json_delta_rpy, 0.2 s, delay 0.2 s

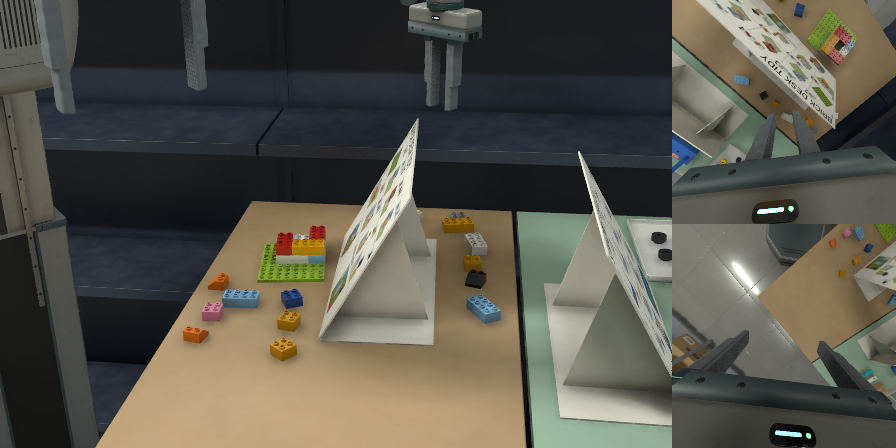R 714 -6 1376, 0 0 -100, 0 100 0, 128. L 369 700 1159, 0 -1 -100, -99 -17 0, 31. Base. Camera 1545 -322 1604, -76 51 -40, 56 83 -2

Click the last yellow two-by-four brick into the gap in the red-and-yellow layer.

{"right": {"position": {"x": -0.3, "y": 0.4, "z": 0.1}}, "left": {"position": {"x": -16.7, "y": 30.3, "z": -34.0}, "rotation": {"roll": 0.2, "pitch": -0.1, "yaw": -6.1}}}
